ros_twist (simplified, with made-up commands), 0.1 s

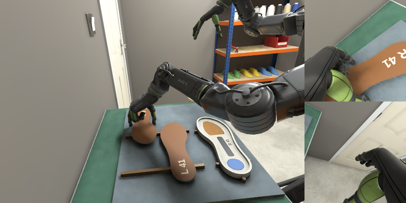R 424 -305 293, 0 0 -100, 100 0 0, 96, tips 15 -12 123, 21 106 124, 4 106 125, -13 107 122, -28 104 102. L 650 103 26, 1 0 -100, -94 -34 -1, 53, tips 15 -1 125, 15 -93 125, 6 -43 74, -10 -41 66, -21 -39 60. Base. Camera 416 656 394, 29 -86 -42, -96 -28 -8

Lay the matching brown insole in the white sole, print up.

right_twist: {linear: {x: 0.000, y: 0.000, z: 0.000}, angular: {x: 0.00, y: 0.00, z: 0.00}}
right_gripper: {position: 0.096}
right_thumb: {thumb_x: 0.000, thumb_y: 0.000, thumb_z: 0.000}
right_index: {index_x: 0.000, index_y: 0.000, index_z: 0.000}
right_middle: {middle_x: 0.000, middle_y: 0.000, middle_z: 0.000}
right_ring: {ring_x: 0.000, ring_y: 0.000, ring_z: 0.000}
right_little: {little_x: 0.000, little_y: 0.000, little_z: 0.000}
left_twist: {linear: {x: 0.000, y: 0.000, z: 0.000}, angular: {x: 0.00, y: 0.00, z: 0.00}}
left_gripper: {position: 0.053}
left_thumb: {thumb_x: 0.000, thumb_y: 0.000, thumb_z: 0.000}
left_index: {index_x: 0.000, index_y: 0.000, index_z: 0.000}
left_middle: {middle_x: 0.000, middle_y: 0.000, middle_z: 0.000}
left_ring: {ring_x: 0.000, ring_y: 0.000, ring_z: 0.000}
left_little: {little_x: 0.000, little_y: 0.000, little_z: 0.000}
cmd_vel: {linear: {x: 0.000, y: 0.000}, angular: {z: 0.00}}
